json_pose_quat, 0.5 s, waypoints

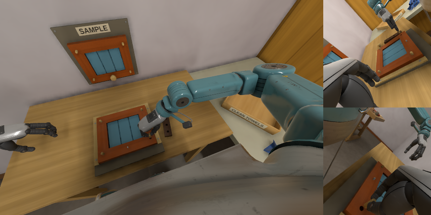R 312 -37 939, -1 7 -100, 0 100 7, 0, tips 15 38 124, 17 57 125, 7 44 63. L 393 340 988, 5 -14 -99, -35 92 -14, 66, tips 15 -6 125, 21 -87 125, 4 -87 125. Base. Camera 119 -23 1403, 54 -19 -82, -33 -94 0
{"right": {"position": [0.312, -0.037, 0.939], "rotation": [0.003, 0.000, -0.999, -0.035], "gripper": 0.000, "thumb": [0.015, 0.038, 0.124], "index": [0.017, 0.057, 0.125], "middle": [0.007, 0.044, 0.063]}, "left": {"position": [0.393, 0.340, 0.988], "rotation": [0.012, -0.181, 0.981, -0.071], "gripper": 0.066, "thumb": [0.015, -0.006, 0.125], "index": [0.021, -0.087, 0.125], "middle": [0.004, -0.087, 0.125]}, "base": [0.000, 0.000, 0.000]}

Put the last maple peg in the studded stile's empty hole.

{"right": {"position": [0.311, -0.037, 0.927], "rotation": [-0.002, 0.004, -0.999, -0.038], "thumb": [0.017, 0.053, 0.119], "index": [0.019, 0.043, 0.119], "middle": [0.007, 0.045, 0.063]}, "left": {"position": [0.393, 0.339, 0.988], "rotation": [0.012, -0.182, 0.981, -0.066], "gripper": 0.065, "thumb": [0.015, -0.007, 0.125], "index": [0.021, -0.088, 0.125], "middle": [0.003, -0.087, 0.126]}, "base": [0.000, 0.001, 0.000]}
